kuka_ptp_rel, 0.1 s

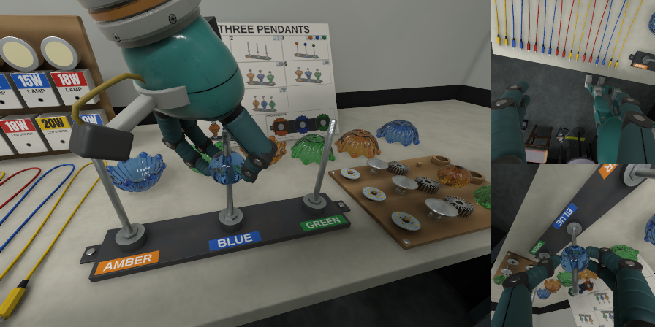R joints 104 35 -90 116 78 -95 63, 389 -70 114, 27 -32 -91, 75 66 -1, 35, tips 0 -26 145, 12 26 146, -12 26 147. L joints 11 125 10 117 -55 82 -55, 335 372 292, 0 0 -100, 7 -100 0, 126, tips 0 75 145, 12 -74 147, -12 -74 147. Torso joints 470. Base. Head -18 32. Camera 193 -27 242, 80 -26 -53, -31 -95 0

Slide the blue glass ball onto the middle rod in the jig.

R: PTP_REL {A1 -1.74, A2 -1.01, A3 -1.44, A4 -1.06, A5 -2.25, A6 0.99, A7 0.34}
R: GRIP(20.0)
